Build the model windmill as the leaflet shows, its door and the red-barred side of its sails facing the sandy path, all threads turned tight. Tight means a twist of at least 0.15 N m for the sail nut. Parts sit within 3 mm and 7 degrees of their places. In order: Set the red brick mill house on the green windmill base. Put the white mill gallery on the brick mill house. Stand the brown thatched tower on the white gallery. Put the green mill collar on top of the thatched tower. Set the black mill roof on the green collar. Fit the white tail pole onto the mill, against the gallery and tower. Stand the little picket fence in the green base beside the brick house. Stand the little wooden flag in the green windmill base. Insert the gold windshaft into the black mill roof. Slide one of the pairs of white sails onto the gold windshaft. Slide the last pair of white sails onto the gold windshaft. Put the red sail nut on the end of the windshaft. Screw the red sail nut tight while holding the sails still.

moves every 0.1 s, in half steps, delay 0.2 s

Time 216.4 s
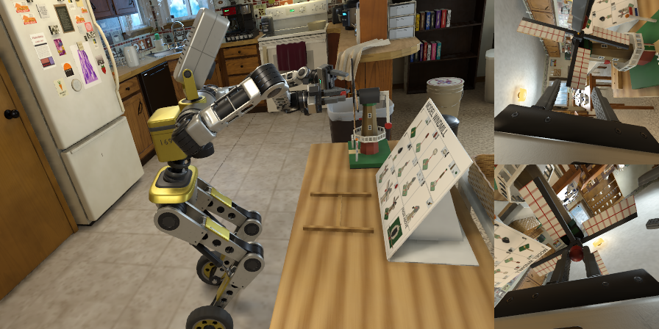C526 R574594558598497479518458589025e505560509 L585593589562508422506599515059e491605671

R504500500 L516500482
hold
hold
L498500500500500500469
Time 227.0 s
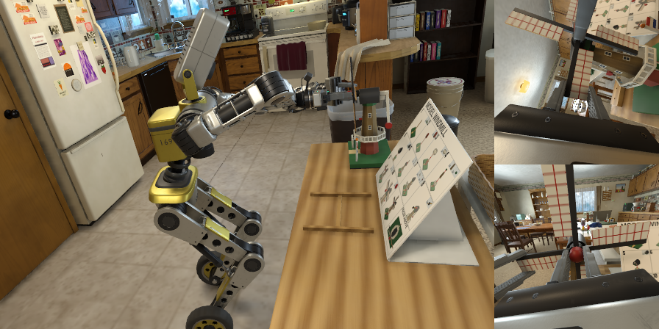C526 R579594557598497478478494403024e508565506 L590600582560492420501600490039e495621659

R500500500562500487500
R500500500522500496500
hold
hold
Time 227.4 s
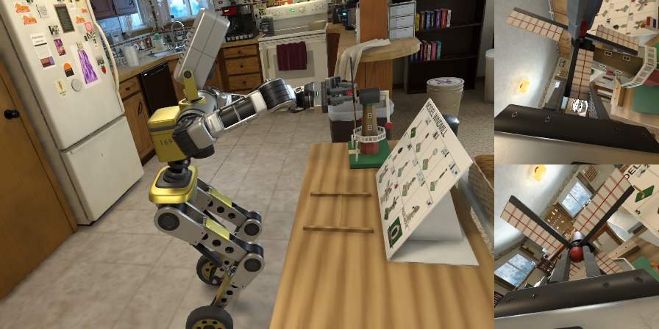C526 R579594557597497478483557420024e509570504 L590600582560492420501600491039e495621659

R500500500500500500510
hold
hold
hold
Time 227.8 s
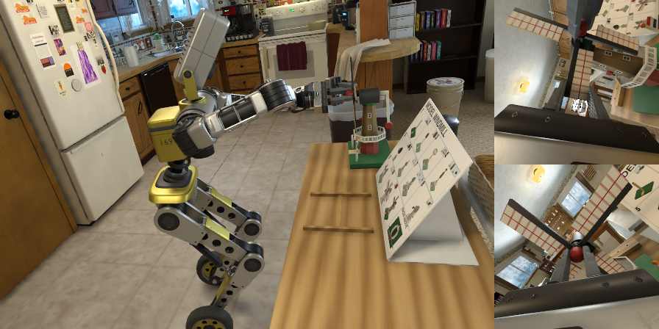C526 R579594557598497478484559421033e509571503 L590600582560492420501600490039e495621659

R500502500476500504500
R500502500432502513500
R500500502402502519500e480448528
R500498502394504521500
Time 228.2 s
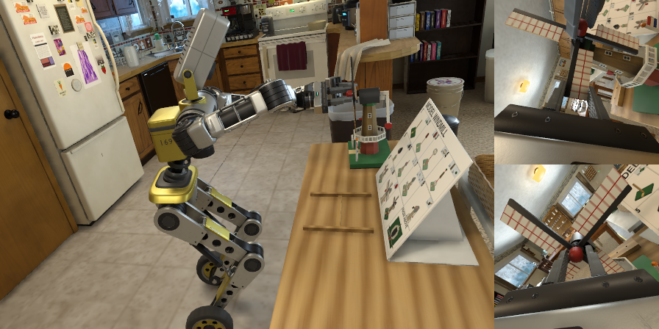C526 R579594557598497478483553417034e509570504 L590600582560492421501600490039e495621659

R500498500394504523500
R500500500394504523500e472456536
R500500500394504521500
R500500500394502521500
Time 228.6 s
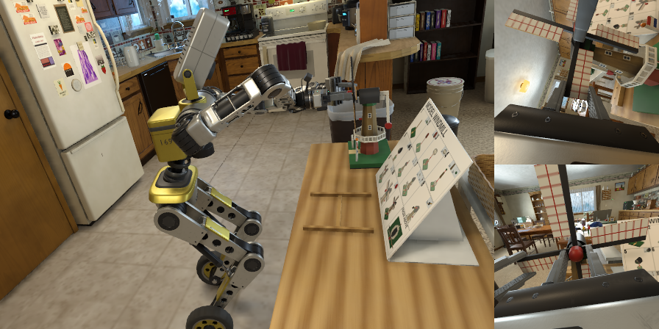C526 R579594557598497478478488403034e505559510 L590600582560492421501600490039e495621659

R500500498394504523500
R500500500392504523500e486484518
R500500502392504521500e496494506
R500502500394504521500e500498502
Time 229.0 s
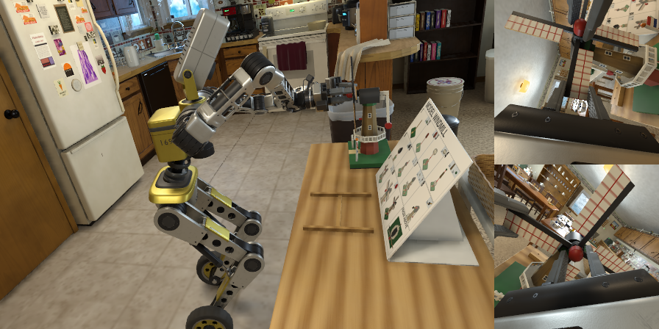C526 R579594557598497478487414452034e499551519 L590600582560492421501600490039e495621659

R500500500394504521500e500500500
R500500500394504523500e498498498
R500500500394502523500e500500498
R500500500392502521500e502502496
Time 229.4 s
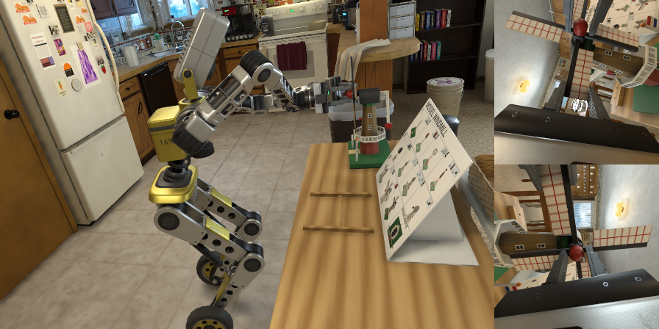C526 R579594557597497478503404529034e499551520 L590600582560492421501600490039e495621659

R500500500392504521500e500500500
R500500500392504521500e500500500
R500500500394504521500e502500498
R500500500394504523500e500498500
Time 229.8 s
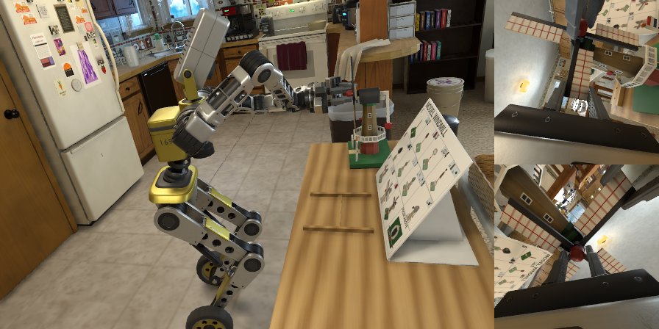C526 R579594557598497478518457588034e498551519 L590600582560492421501600490039e495621659

R500500500392504523500e498498502
R500500500392502521500e498500502
R500500500394502521500e498500502
R500500500394504521500e500502500
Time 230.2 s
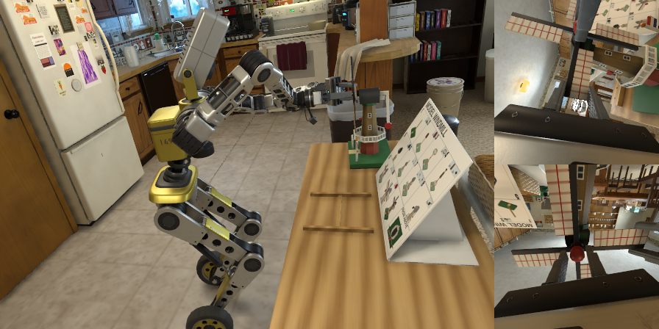C526 R579594557598497478522526594034e498551520 L590600582560492421501600490039e495621659

R500500500392504521500e504504496
R500500500392504521500e500500500
R500500500392504521500e494494510
R500500502392504521500
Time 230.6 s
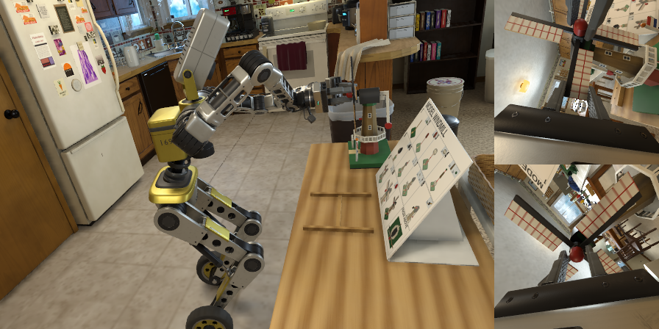C526 R579594557598497478511593535034e498551519 L590600582560492421501600490039e495621659

R500500500418502517500
R500500500460502508500
hold
R500500500
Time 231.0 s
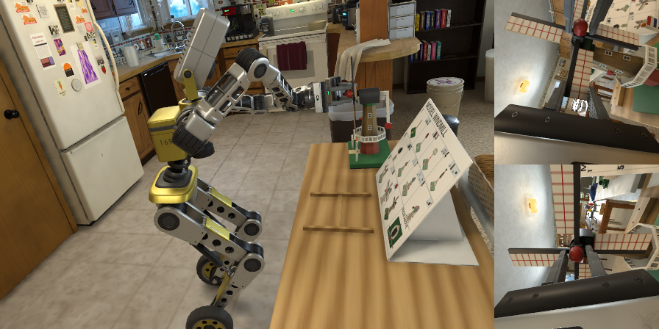C526 R579594557598497478495593463034e495548524 L590600583560492421501600490039e495621659

hold
R500500500502500500483
hold
hold
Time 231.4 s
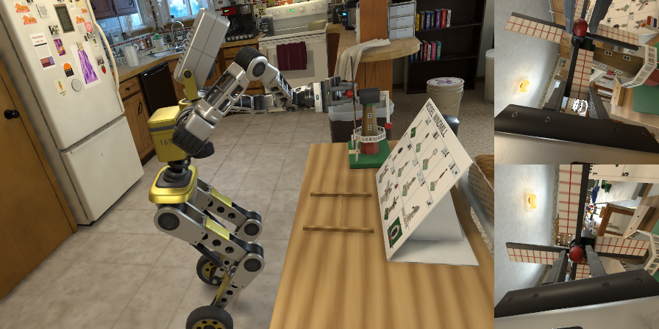C526 R579594557597497478494591459034e495548525 L590600582560492421501600490039e495621659

hold
R500500500524498496500
R500500500566496487500
R500500500598496481500
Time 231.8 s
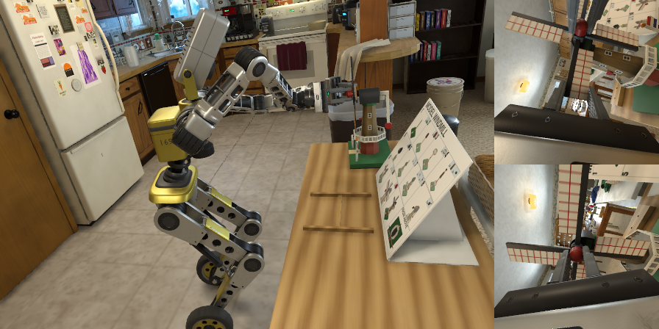C526 R579594557597497478494592462023e495548525 L590600582560492421501600490039e495621659

R500500500606498479500e533534454
R500500500608498479500
R500500500608496477500
R500500500608496477500
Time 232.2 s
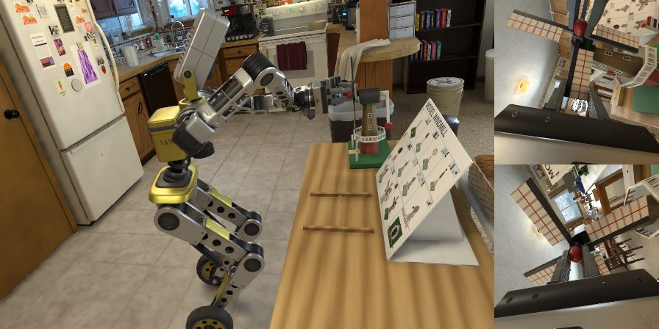C526 R579594557598498478507597521023e500553517 L590600582560492421501600490039e495621659

R500500500608496479500
R500498500608496479500
R500498498606498479500e510520484
R500498498606498477500e502502500
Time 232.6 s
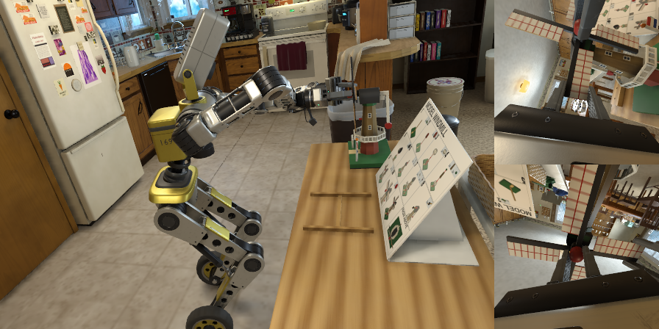C526 R579594557598498478521540589023e506562508 L590600582560492421501600490039e495621659

R500498500608498477500e500500502
R500500500608496477500e500500500
R500498498608496477500e498496502
R500498498608498479500e498496502
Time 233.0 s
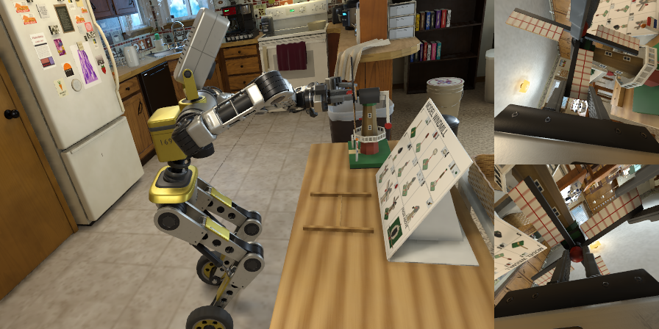C526 R580594557598498478519460589023e507565507 L590600582560491420501599490039e495621659

R500500498608498479500e498498502
R500500498608498477500e502504498
R500500498608498477500e504508496
R500500498608498479500e502504498
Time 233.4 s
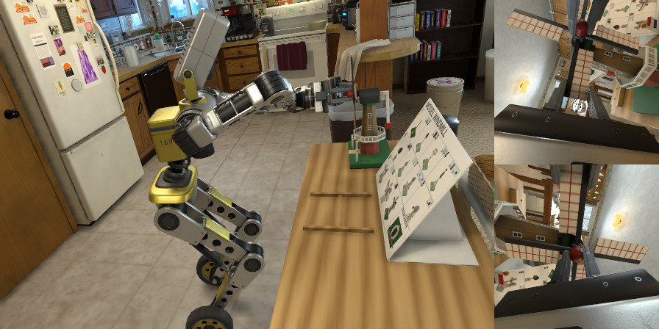C526 R580594557598497479505405532023e507564507 L590600582560492420501600490039e495621659

R500500498608498479500e498496500
R500500498608498479500e500500502
R500500498608498479500e500500502
R500500498608498477500e500500502
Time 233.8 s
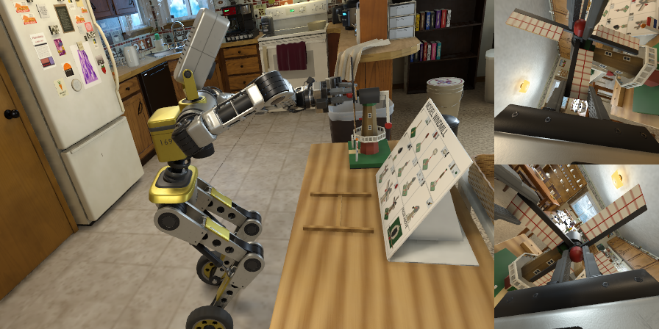C526 R580594557598497479488412454023e507565506 L590600582560492420501600490039e495621659

R500502498608498477500e500500502
R500502498608498479500e500500502
R500500500608496479500e500500500
R500500500608496479500e500500498
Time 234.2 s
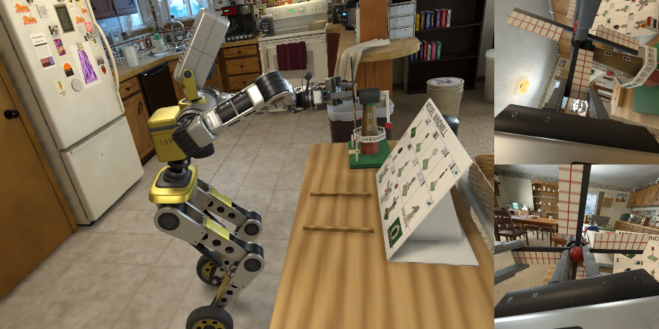C526 R580594557598497478478476405023e507565506 L590600582560492420501600490039e495621659

R500502500608498479500e508518492
R500502500584498483500
R500500498540500492500
R500500500510500498500
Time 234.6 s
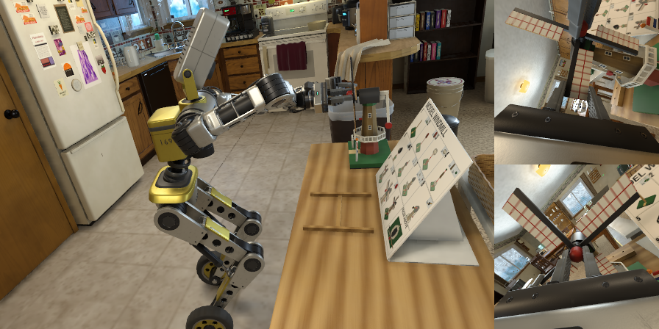C526 R580594557598497478483554417023e508566505 L590600582560492420501600490039e495621659

hold
hold
R500500498500500502510
hold
